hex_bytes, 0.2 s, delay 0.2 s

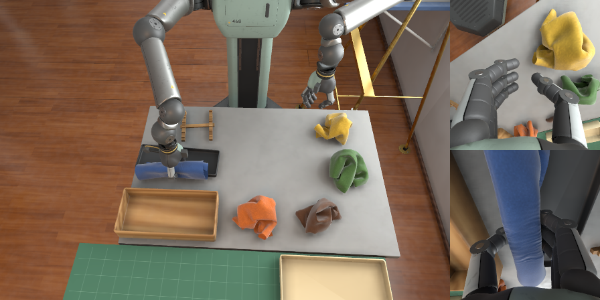R -216 1048 595, 0 100 0, 10 0 100, 18, tips 0 -22 145, 23 14 147, 0 13 147, -23 13 146. L 303 946 808, 1 100 0, 81 -1 -59, 21, tips 0 20 145, 23 -18 147, 0 -18 146, -23 -18 147. Base. Camera 1870, -3 84 54, 100 4 0

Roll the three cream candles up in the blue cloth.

803864823800800800E10800800800800800800800800800800800800800800800800800800D61800800800800800800800800800800800800800800800
